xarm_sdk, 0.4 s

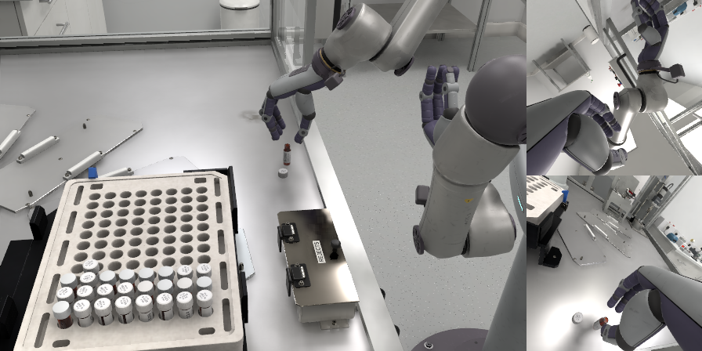R 591 99 71, 1 0 -100, 99 -13 1, 28, tips 16 29 137, 24 73 138, 6 74 138, -14 75 134. L 332 162 251, 17 -29 94, -32 89 33, 27, tips 16 -30 136, 24 -74 138, 5 -74 138, -14 -75 134. Camera 402 1014 617, 21 -80 -57, -97 -25 0
right.set_servo_cartesian([590.6, 99.5, 70.8, 179.5, -0.3, 82.6])
right.set_gripper_position(227)
right.move_thumb(16.5, 29.0, 136.7)
right.move_index(24.4, 73.3, 137.9)
right.move_middle(5.5, 74.1, 137.6)
right.move_ring(-13.9, 74.8, 134.0)
left.set_servo_cartesian([332.4, 161.8, 251.1, 19.5, 3.4, 20.9])
left.set_gripper_position(221)
left.move_thumb(16.2, -29.7, 136.5)
left.move_index(24.5, -73.6, 138.0)
left.move_middle(5.5, -73.8, 137.5)
left.move_ring(-13.9, -74.7, 133.9)

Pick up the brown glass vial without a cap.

right.set_servo_cartesian([591.5, 98.9, 46.2, 179.6, -0.3, 82.6])
right.set_gripper_position(224)
right.move_thumb(16.1, 29.3, 137.3)
right.move_index(24.1, 74.1, 138.2)
right.move_ring(-13.5, 75.1, 134.1)
left.set_gripper_position(223)
left.move_thumb(16.3, -29.4, 136.5)
left.move_index(24.0, -73.9, 138.1)
left.move_middle(5.5, -74.2, 137.5)
left.move_ring(-14.4, -75.1, 134.0)
